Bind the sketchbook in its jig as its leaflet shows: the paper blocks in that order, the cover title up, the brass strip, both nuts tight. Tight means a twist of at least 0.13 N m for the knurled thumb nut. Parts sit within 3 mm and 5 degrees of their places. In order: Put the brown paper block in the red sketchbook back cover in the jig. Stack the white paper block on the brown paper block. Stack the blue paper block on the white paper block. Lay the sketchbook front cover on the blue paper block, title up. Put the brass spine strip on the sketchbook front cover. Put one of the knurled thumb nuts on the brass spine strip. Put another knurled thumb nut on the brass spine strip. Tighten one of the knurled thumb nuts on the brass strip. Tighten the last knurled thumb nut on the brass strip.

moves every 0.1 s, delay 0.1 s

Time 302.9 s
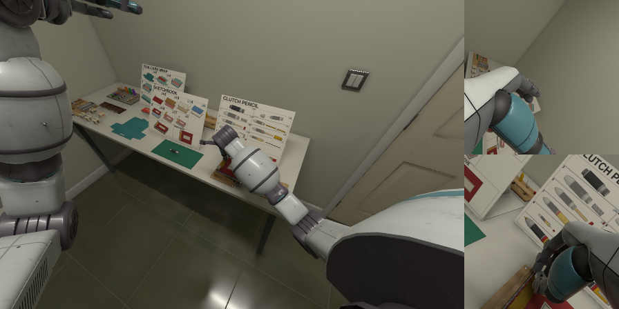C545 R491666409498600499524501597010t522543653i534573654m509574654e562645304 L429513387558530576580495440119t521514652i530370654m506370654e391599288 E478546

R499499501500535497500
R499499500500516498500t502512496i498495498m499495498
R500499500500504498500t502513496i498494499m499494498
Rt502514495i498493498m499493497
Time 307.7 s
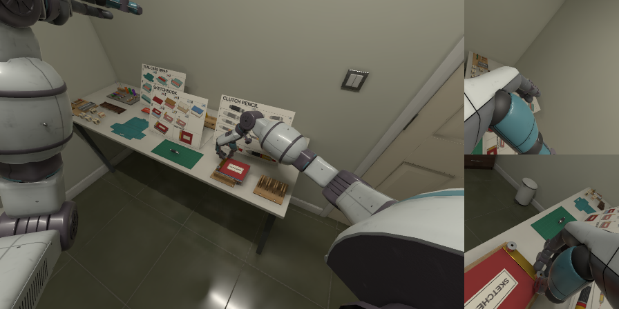C545 R491666410502600499403502525008t520545652i534575654m509572653e592620325 L429513388558530575580495440119t521514652i530370654m506370654e391600288 E478546

R498499499502547501500t504515495m500495498
R498499499502547500500t504514496i498491497
R498499499502549500500t503513496m499496498
R498499500501551500500t503512496i499492497
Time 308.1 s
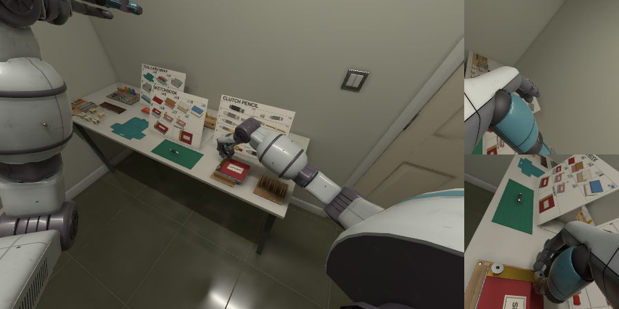C545 R491666409500600498438501578009t521544652i534575654m509572653e591630315 L429513387558530575580495440119t521514652i530370654m506370654e391600288 E478546

R498500500501551499500
R498499500501551498500t503512497m500497499
R498499500501551498500i498493498
R499499501501552498500t504513496i498492498
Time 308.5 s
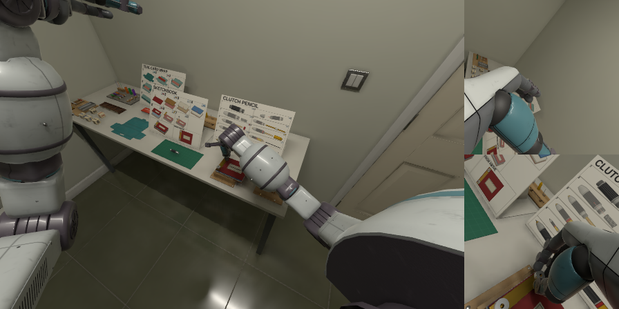C545 R491666409498600499503501600009t521544652i534575654m508572652e573641308 L429513387558530576580495440119t521514652i530370654m506370654e391599288 E478546

R499499501501551497500t504514496i498491498m500496499e434503504
R499499501501539497500
R500499501500520498500t503512496i498492497m500498499
R500500501500506498500t503510497i499494498
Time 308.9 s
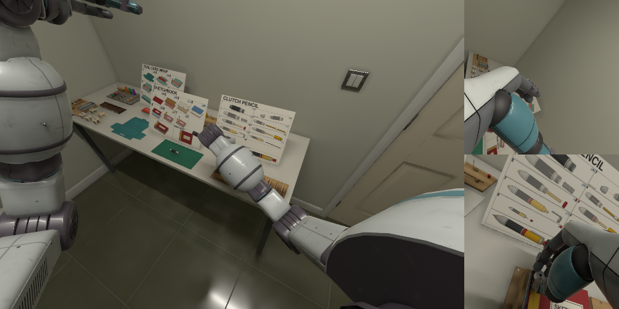C545 R491665409499600500563501577009t521544653i534574655m508571653e550644307 L429513387558530576580495440119t521514652i530370654m506370654e392599288 E478546

Rt503508498m501500500
Rt503508498i499496499
Ri499495498
Rt502506499i499496499
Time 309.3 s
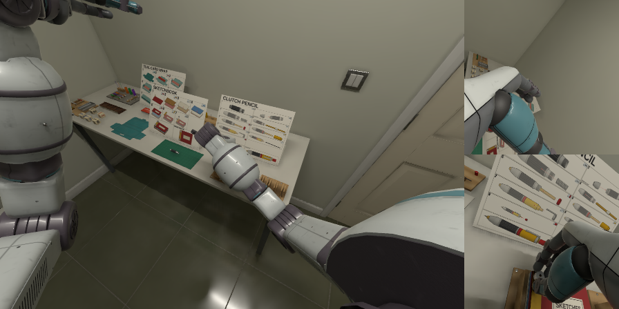C545 R490665409500600500567500574010t521543653i534574654m509572653e547643308 L429513387558530576580495440119t521514652i530370654m506370654e391599288 E478546

R501500501500499500500t501503500i500498500
R501500500500497500500t500499500i501500500
R501499500500482500500i500501500m500501500
R501499500500464500500e546499499
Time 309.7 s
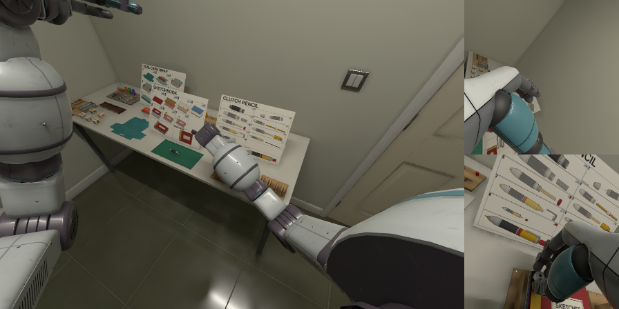C545 R491665409500600500565500576012t521541653i535575655m509572653e550644307 L429513387558530575580495440119t521514652i530370654m506370654e391600288 E478546

R501498500500453500500t500499500i499501500m500502500
R501497500500449501500t500498500i500502500m500503500
R501498500499448501500t500496500i500504500m500505500
R502499500499448501500t500497500e560479510
